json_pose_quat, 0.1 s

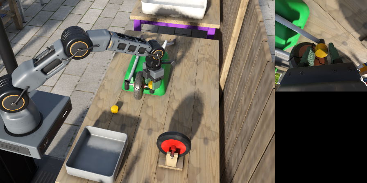R 530 356 153, 0 0 -100, 75 -66 0, 45. Camera 722 -634 1026, -19 71 -68, 96 27 1
{"arm": {"position": [0.530, 0.356, 0.153], "rotation": [0.000, 0.910, 0.415, 0.002], "gripper": 0.045}}

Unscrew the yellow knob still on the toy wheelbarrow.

{"arm": {"position": [0.529, 0.355, 0.153], "rotation": [0.000, 0.908, 0.419, 0.001], "gripper": 0.024}}
